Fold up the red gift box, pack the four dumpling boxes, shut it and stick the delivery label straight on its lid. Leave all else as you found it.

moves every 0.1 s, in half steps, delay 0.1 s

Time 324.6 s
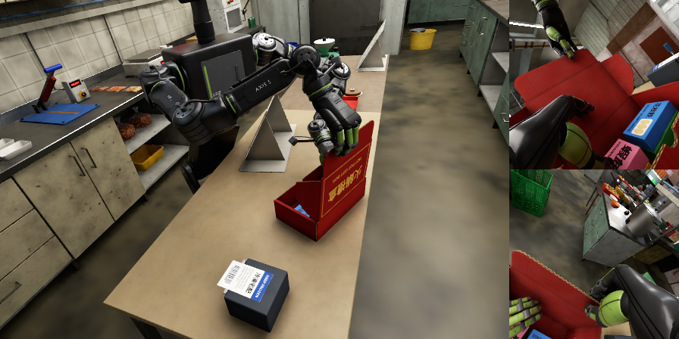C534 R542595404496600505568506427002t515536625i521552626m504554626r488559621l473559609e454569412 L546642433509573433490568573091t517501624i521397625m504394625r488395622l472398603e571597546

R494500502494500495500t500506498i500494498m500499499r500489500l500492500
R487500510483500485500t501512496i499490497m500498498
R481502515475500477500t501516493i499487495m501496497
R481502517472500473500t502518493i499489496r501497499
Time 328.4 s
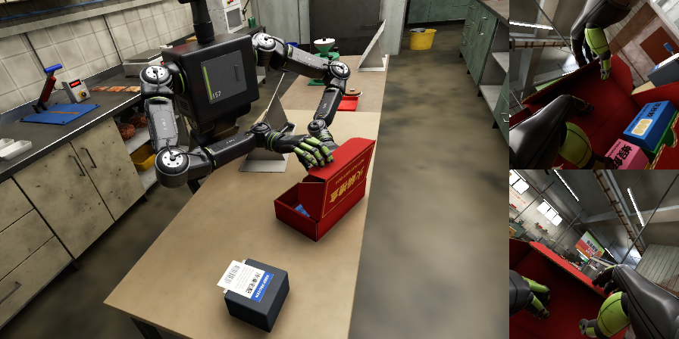C534 R531617416553564444544423453065t515510625i521588625m505593622r487586621l472586609e431600412 L546642432509573433490568573091t517501624i521397625m504394625r487394621l472398603e571597546

R502518496507502510500
R500514497509502508500i500492500m500493501r500500499
R497512500509500508500m500493500r500501499
R496508501509500508500m500493500
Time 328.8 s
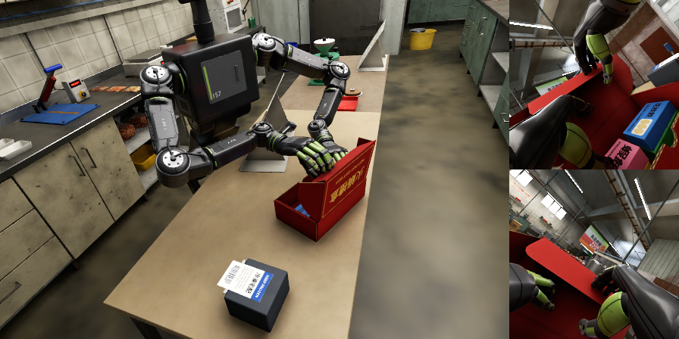C534 R531620416549570447547428449059t515510625i521582625m504586625r488582622l472586609e431600412 L546642432509573433490568573091t517501624i521397625m504394625r487394621l472398603e571597546

R492502503509500508500r500501500
R486486511509500508500i500499500
R482466516507500510500e504478489
R484444515508500507500i501501500e510468487
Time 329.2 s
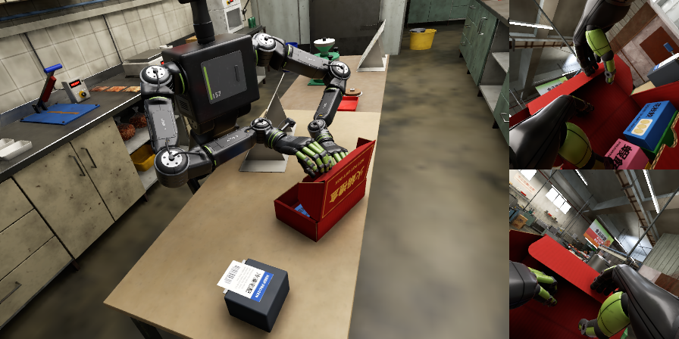C534 R530619418545575452551434445054t515510625i521579626m504581625r488583621l472586609e431599411 L546642432509573433490568573091t517501624i521397625m504394625r487394621l472398603e571597546

R489428508508500507500i500503500m500499500e513464487
R500424497508500507500i500504500m500501500e517460487
R510434490506500505500m500502500e519462488
R507462492m500503500
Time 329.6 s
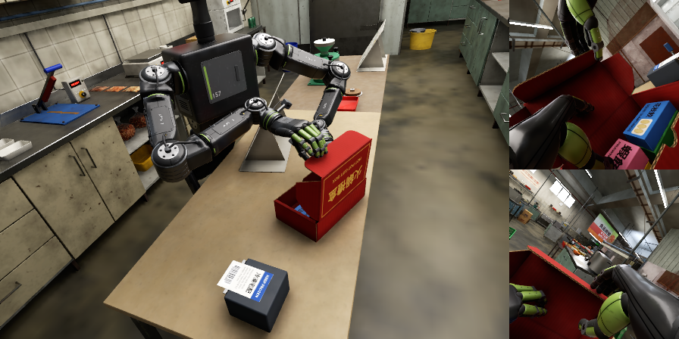C534 R528606419541580456554440442055t515511625i521581626m504580625r488583621l472586609e433592408 L546642432509573433490568573090t518501624i521397625m504394625r488395621l472398603e571597546

hold
hold
hold
Lr500499501
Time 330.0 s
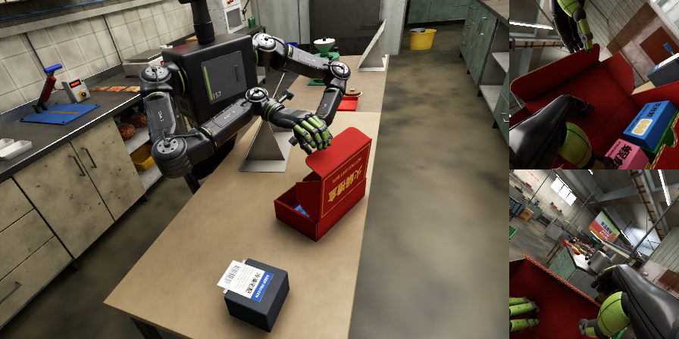C534 R529601418540581457555441441057t515511625i521583626m504582625r488583621l472586609e435589408 L546642432509573433490568573090t518501624i521397625m504394625r488395621l472398603e571597546

hold
R496500498
hold
hold
Lr499499499
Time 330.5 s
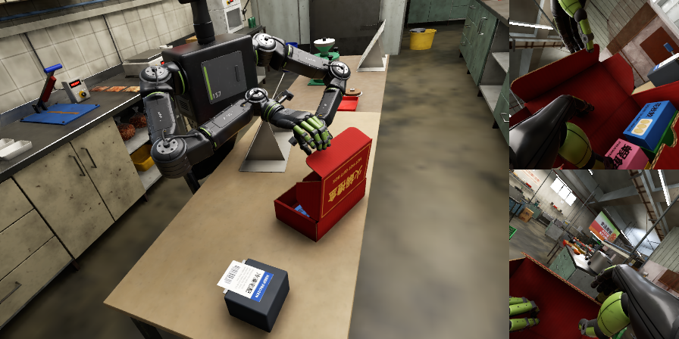C534 R529601418540581457555441441057t515511625i521583626m504583625r488583621l472586609e434589408 L546642432509573433490568573090t518501624i521397625m504394625r488394622l472398603e571597546

hold
hold
hold
hold
hold
Lr500499499
hold
hold
hold
hold
hold
hold
Lr500500501
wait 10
Lr499500499
hold
hold
Lr500499500
hold
hold
hold
hold
